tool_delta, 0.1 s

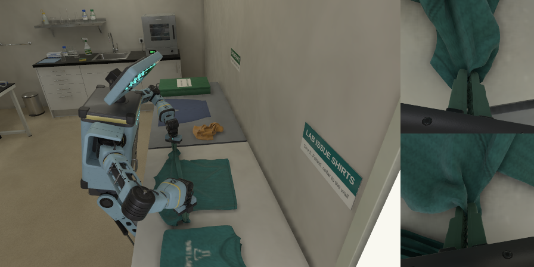R -104 1015 904, -2 100 0, 75 1 66, 4. L -216 1014 1534, 0 100 0, -94 0 34, 4. Base. Camera 1042, -2 50 87, 100 3 0

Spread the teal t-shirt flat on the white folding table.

R497502507500498501496 L498502507500499500499 B500500500
